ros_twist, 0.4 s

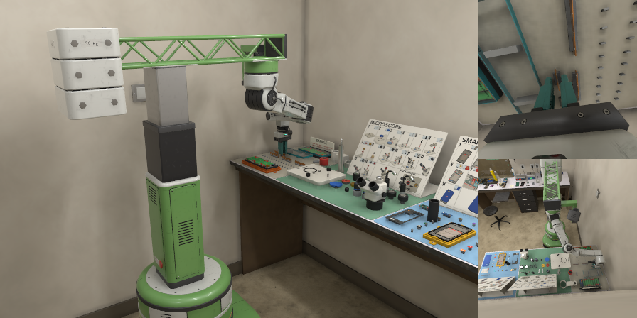R 775 445 29, 0 0 -100, -100 -3 0, 18. Base. Camera -643 -1448 671, 49 83 -28, 86 -51 -3

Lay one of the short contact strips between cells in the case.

twist: {linear: {x: 0.000, y: 0.000, z: 0.000}, angular: {x: 0.00, y: 0.00, z: 0.00}}
gripper: {position: 0.000}
cmd_vel: {linear: {x: 0.000, y: 0.000}, angular: {z: 0.000}}
